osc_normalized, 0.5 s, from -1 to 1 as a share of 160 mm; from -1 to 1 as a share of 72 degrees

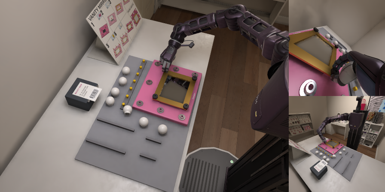R 482 -279 63, 5 25 -97, 20 95 26, 18, tips 12 25 104, 21 54 105, 6 57 105, -8 34 51, -18 33 46. Base. Camera 374 517 943, 15 -55 -82, -95 -32 4

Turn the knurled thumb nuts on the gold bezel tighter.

[-0.006, 0.002, 0.002, -0.001, -0.001, -0.244, 0.94, 0.016, 0.044, -0.030, -0.005, -0.011, -0.009, -0.005, -0.027, -0.015, 0.000, 0.002, -0.012, -0.001, 0.003, -0.008, 0.000, 0.000, 0.000]
